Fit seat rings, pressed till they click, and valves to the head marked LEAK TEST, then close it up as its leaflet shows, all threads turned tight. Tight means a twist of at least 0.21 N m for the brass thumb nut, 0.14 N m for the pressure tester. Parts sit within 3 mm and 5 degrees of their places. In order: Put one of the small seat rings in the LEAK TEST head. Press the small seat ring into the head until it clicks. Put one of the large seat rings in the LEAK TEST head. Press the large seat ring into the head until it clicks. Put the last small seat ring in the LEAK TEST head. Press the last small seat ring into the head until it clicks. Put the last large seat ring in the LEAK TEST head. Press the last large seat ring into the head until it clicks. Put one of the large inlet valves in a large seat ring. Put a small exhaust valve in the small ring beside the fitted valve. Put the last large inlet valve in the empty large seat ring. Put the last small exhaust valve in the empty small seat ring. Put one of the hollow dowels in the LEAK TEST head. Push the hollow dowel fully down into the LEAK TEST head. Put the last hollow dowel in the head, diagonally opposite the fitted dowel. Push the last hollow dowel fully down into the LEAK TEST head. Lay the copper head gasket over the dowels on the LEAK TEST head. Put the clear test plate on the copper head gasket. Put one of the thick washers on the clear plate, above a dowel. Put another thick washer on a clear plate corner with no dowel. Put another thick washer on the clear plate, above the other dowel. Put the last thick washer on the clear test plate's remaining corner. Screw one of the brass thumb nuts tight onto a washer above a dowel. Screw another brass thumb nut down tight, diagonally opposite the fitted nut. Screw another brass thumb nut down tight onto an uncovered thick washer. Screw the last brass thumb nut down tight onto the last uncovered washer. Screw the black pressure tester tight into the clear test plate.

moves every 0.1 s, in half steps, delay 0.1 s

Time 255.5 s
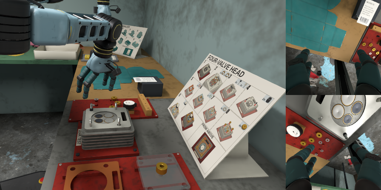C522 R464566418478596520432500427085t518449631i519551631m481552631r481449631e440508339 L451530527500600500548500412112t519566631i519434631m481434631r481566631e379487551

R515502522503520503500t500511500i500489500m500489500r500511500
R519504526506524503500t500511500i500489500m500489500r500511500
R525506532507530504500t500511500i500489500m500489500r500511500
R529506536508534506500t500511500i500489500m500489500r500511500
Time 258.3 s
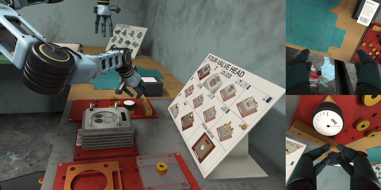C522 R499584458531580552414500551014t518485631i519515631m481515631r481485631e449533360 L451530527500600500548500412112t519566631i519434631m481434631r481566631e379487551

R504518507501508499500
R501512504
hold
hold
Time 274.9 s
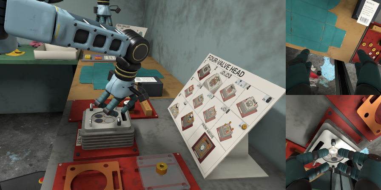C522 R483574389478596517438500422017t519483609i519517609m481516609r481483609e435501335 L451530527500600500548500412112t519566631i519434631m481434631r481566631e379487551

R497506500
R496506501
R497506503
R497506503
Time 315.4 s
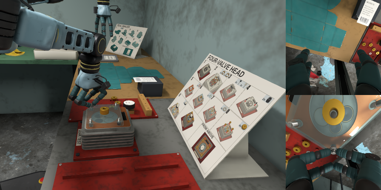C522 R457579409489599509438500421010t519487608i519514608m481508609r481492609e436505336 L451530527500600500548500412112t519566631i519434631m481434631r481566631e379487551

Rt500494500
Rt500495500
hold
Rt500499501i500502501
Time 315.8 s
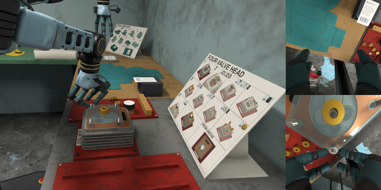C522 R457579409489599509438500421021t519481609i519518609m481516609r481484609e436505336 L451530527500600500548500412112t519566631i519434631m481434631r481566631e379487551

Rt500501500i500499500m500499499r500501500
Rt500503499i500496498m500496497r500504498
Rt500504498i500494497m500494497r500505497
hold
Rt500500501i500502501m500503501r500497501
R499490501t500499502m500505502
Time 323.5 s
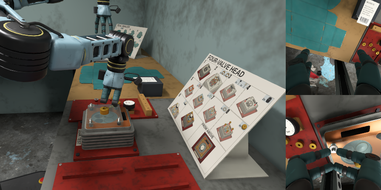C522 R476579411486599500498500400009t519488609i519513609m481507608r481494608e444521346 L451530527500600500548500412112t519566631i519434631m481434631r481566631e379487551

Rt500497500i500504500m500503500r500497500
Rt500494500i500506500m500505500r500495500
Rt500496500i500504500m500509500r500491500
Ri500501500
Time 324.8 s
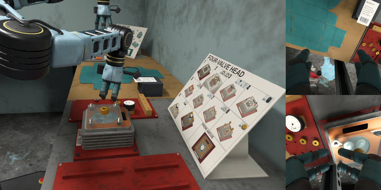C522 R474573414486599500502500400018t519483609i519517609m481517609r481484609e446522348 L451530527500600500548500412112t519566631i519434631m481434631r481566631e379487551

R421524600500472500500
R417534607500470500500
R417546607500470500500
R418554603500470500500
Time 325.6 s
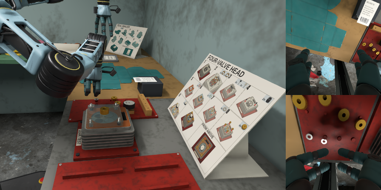C522 R449589447487599494534499406018t519483609i519517609m481517609r481484609e450542375 L450530527500600500548500412112t519566631i519434631m481434631r481566631e379487551

R486538514
R493518504
hold
hold
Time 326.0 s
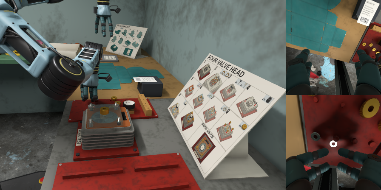C522 R446595450487599495536500407018t519483609i519517609m481517609r481484609e449544377 L450530527500600500548500412112t519566631i519434631m481434631r481566631e379487551

hold
R500512497
R500524497
R500530497
R500528500
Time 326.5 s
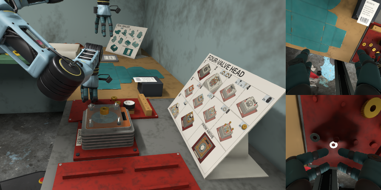C522 R446597450487599495536500407018t519483609i519517609m481517609r481484609e448544376 L450530527500600500548500412112t519566631i519434631m481434631r481566631e379487551

R500520500
R499514499
R499506499
hold
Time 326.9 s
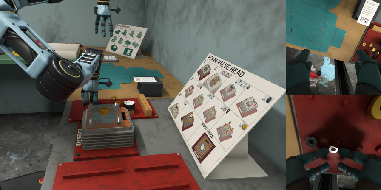C522 R447601450487599495536500407017t519483609i519517609m481517609r481484609e448545376 L450530527500600500548500412112t519566631i519434631m481434631r481566631e379487551

Rr500499500
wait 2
Rt500505500i500495500m500495500r500505500
Rr500505500
Rt500505500i500495500
Rt500505500i500495500m500495500r500505500
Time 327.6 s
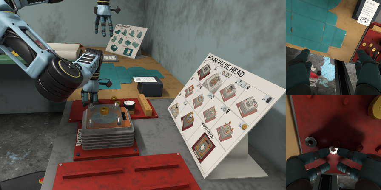C522 R447601450487599495536500407010t519487609i519513609m481513609r481487609e448545376 L450530527500600500548500412112t519566631i519434631m481434631r481566631e379487551

Rt500500501i500500501m500495500r500505500
hold
Rt500500499i500500499m500495500r500505500
Rm500495500r500505500
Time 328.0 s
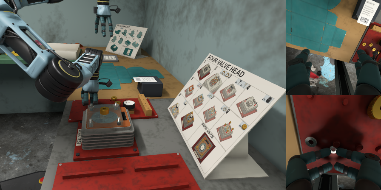C522 R447601450487599495536500407009t519488610i519513610m481508609r481491609e448545376 L450530527500600500548500412112t519566631i519434631m481434631r481566631e379487551

Rt500502499i500498499m500500499r500501500
Rt500503499i500495498m500498498r500502498
Rm500498497r500502497
Rt500504498
Ri500495497
hold
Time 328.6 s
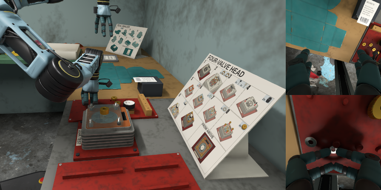C522 R447601450487599495536500407009t519488609i519513609m481506608r481494608e448545376 L450530527500600500548500412112t519566631i519434631m481434631r481566631e379487551

hold
R500482497
R503460492
R515434469
R528422443
R544420410
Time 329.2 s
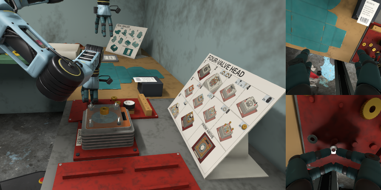C522 R448594447487599495536500407008t519488609i519513609m481506608r481494608e450541372 L451530527500600500548500412112t519566631i519434631m481434631r481566631e379487551

R558424390
R565430377
R568438371
R569446367497498500500
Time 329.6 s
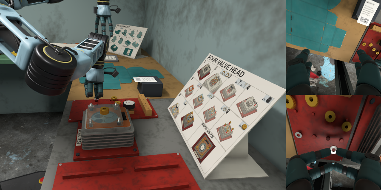C522 R458581429487599496536501407008t519488609i519513609m481506608r481494608e448528354 L451530527500600500548500412112t519566631i519434631m481434631r481566631e379487551

R570452364
R570458364
R570464364
R568474369
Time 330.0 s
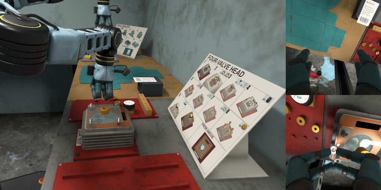C522 R470573406487599495537500407008t519488609i519513609m481506608r481494608e441511340 L451530527500600500548500412112t519566631i519434631m481434631r481566631e379487551

R564486378
R550502402
R534516431
R518518464
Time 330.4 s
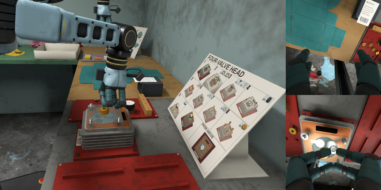C522 R481572387487599495537500407008t519488609i519513609m481506608r481494608e436502335 L451530527500600500548500412112t519566631i519434631m481434631r481566631e379487551

hold
hold
hold
hold
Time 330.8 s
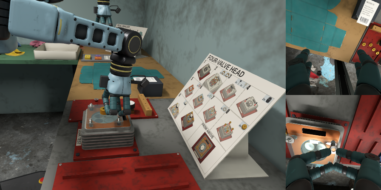C522 R483574384487599495537500407008t519488609i519513609m481506608r481494608e435502335 L451530527500600500548500412112t519566631i519434631m481434631r481566631e379487551

R497498500
R497500500
R496504501
R496510501
R496514501
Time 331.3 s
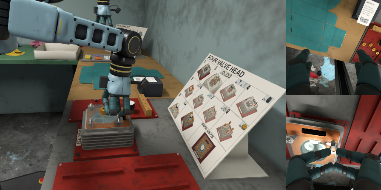C522 R482575384487599495537500407008t519488609i519513609m481506608r481494608e436502335 L451530527500600500548500412112t519566631i519434631m481434631r481566631e379487551

R496518501
R497518500
R497516500
R497510500
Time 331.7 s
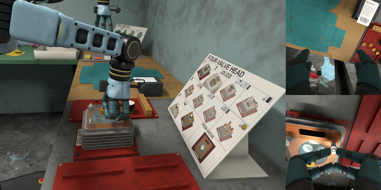C522 R482578384487599495537500407008t519488609i519513609m481506608r481494608e436503335 L451530527500600500548500412112t519566631i519434631m481434631r481566631e379487551

R496506501
hold
hold
hold
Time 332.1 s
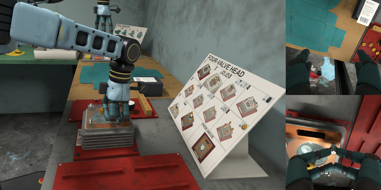C522 R482579384487599495537500407008t519488609i519513609m481506608r481494608e436503335 L451530527500600500548500412112t519566631i519434631m481434631r481566631e379487551

Rt500501499i500497498m500499499r500501499
Rt500499500i500500501m500499500r500499500
Rt500498500i500502500m500502500r500498500
Rt500495500i500505500m500505500r500496500
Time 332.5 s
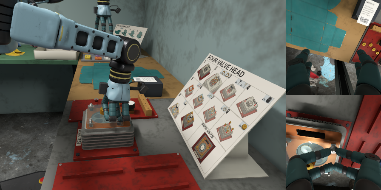C522 R482579384487599495537500407009t519488609i519513609m481507608r481492608e436503335 L451530527500600500548500412112t519566631i519434631m481434631r481566631e379487551

Ri500507500m500509500r500492500
Ri500505500m500509501r500492501
Ri500502500
Ri500499500r500496501
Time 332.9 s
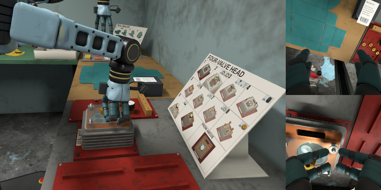C522 R482579384487599495537500407019t519483609i519519609m481515609r481485609e436503335 L451530527500600500548500412112t519566631i519434631m481434631r481566631e379487551

hold
hold
R499482501
R496466507500502500500
R485458528500512500500
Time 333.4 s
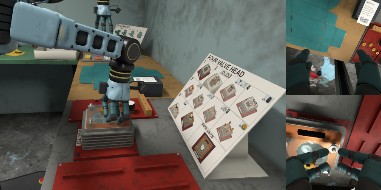C522 R482577384487599495537500407017t519483609i519517609m481517609r481483609e436503335 L451530527500600500548500412112t519566631i519434631m481434631r481566631e379487551

R473466556500524500500
R458478595500538500500
R446490623500550500500
R439500642500558500500
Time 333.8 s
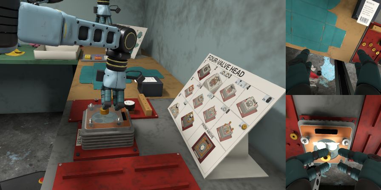C522 R477572397487599497519500402017t519483609i519517609m481517609r481483609e439508338 L451530527500600500548500412112t519566631i519434631m481434631r481566631e379487551

R437508649500560500500
R437514651501562501500
R436518653503562500500
R437524651503562500500
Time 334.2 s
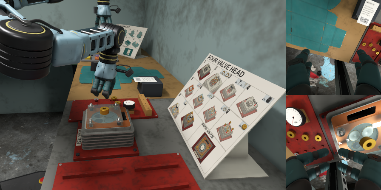C522 R466575423486599502483499401017t519483609i519517609m481517609r481483609e447524350 L451530527500600500548500412112t519566631i519434631m481434631r481566631e379487551

R439528650501562499500
R442534647500562500500
R443540646501560499500
R446550635501556499500
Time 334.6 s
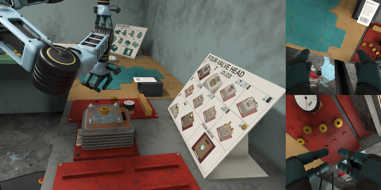C522 R456580448488599506449499414017t519483609i519517609m481517609r481483609e451538371 L451530527500600500548500412112t519566631i519434631m481434631r481566631e379487551

R453558619501550499500
R464560587501538499500
R478556555503524500500
R490540524503512500500
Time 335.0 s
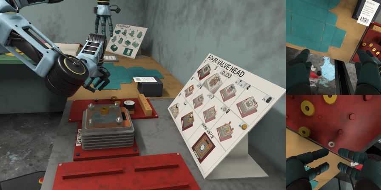C522 R450590466490599509430499429017t519483609i519517609m481517609r481483609e449546385 L450530527500600500548500412112t519566631i519434631m481434631r481566631e379487551

hold
R499506499501502499500
hold
R499500499
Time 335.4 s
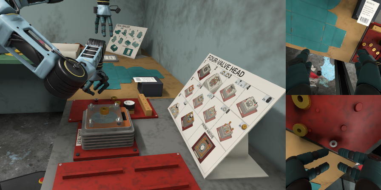C522 R450592467490599510428500430017t519483609i519517609m481517609r481483609e448547386 L450530527500600500548500412112t519566631i519434631m481434631r481566631e378487551

R499502499
R499512499
R500522497
R500530497
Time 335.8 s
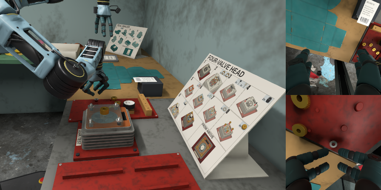C522 R450594467490599510428500430017t519483609i519517609m481517609r481483609e448547385 L450530527500600500548500412112t519566631i519434631m481434631r481566631e378487551

R499528499
R499522499
R499514499
hold
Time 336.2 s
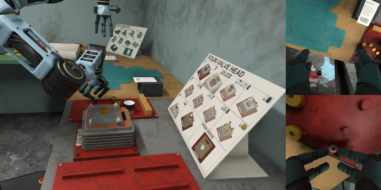C522 R450598467490599510428500430017t519483609i519517609m481517609r481483609e447548385 L450530527500600500548500412112t519566631i519434631m481434631r481566631e379487551

R499502499
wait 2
Rt500505500i500495500m500495500r500505500
hold
Rt500505500i500495500r500505500
